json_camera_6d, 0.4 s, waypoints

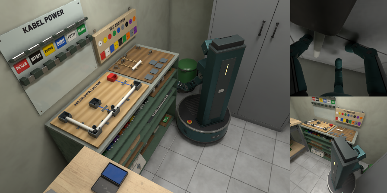R 335 -62 2663, -40 51 76, -58 51 -64, 68, tips 0 -74 152, 22 13 152, -23 14 152. Base. Camera 1823, -6 -73 -68
{"arm": {"position": [0.335, -0.062, 2.663], "rotation": [0.715, 0.693, -0.094, -0.577, 0.508, -0.640], "gripper": 0.068, "thumb": [0.000, -0.074, 0.152], "index": [0.022, 0.013, 0.152], "middle": [-0.023, 0.014, 0.152]}, "base": [0.000, 0.000, 0.000]}

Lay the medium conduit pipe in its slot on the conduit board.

{"arm": {"position": [0.331, -0.057, 2.657], "rotation": [0.731, 0.674, -0.103, -0.567, 0.517, -0.641], "gripper": 0.054, "thumb": [0.000, -0.048, 0.153], "index": [0.025, 0.014, 0.153], "middle": [-0.024, 0.014, 0.152]}, "base": [0.000, 0.000, 0.000]}
